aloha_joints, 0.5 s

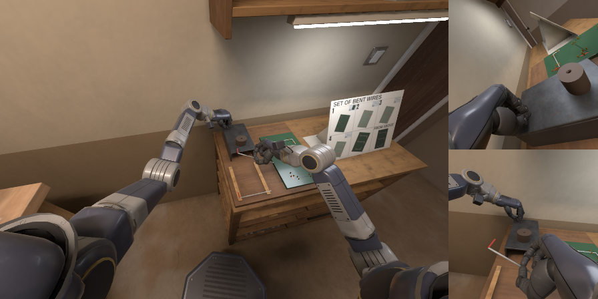R joints 54 39 -70 110 49 -67 37, 487 -73 147, -2 56 -83, 99 13 6, 0, tips 18 38 106, 19 51 108, 7 44 63, -10 42 57, -22 42 51. L joints 2 61 -10 33 55 -62 -62, 717 54 99, 18 -24 -95, -55 78 -30, 0, tips 15 -49 121, 22 -54 127, 4 -50 124, -12 -51 122, -27 -53 109. Torso joints 604. Base. Camera 107 8 623, 65 7 -75, 10 -99 0
[0.037, 1.064, -0.183, 0.583, 0.957, -1.074, -1.085, 0.00, 0.015, -0.049, 0.121, 0.022, -0.054, 0.127, 0.004, -0.050, 0.124, -0.012, -0.051, 0.122, -0.027, -0.053, 0.109, 0.939, 0.687, -1.215, 1.917, 0.863, -1.169, 0.654, 0.00, 0.018, 0.038, 0.106, 0.019, 0.051, 0.108, 0.007, 0.044, 0.063, -0.010, 0.042, 0.057, -0.022, 0.042, 0.051, 0.604, 0.000, 0.000, 0.000]

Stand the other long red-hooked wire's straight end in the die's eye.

[0.029, 1.061, -0.184, 0.533, 0.956, -1.064, -1.106, 0.00, 0.016, -0.050, 0.120, 0.021, -0.044, 0.123, 0.004, -0.048, 0.124, -0.012, -0.051, 0.122, -0.027, -0.053, 0.109, 0.838, 0.659, -1.003, 1.740, 1.220, -0.967, 0.698, 0.00, 0.018, 0.044, 0.104, 0.020, 0.045, 0.105, 0.007, 0.045, 0.062, -0.011, 0.042, 0.057, -0.021, 0.041, 0.052, 0.604, 0.000, 0.000, 0.000]
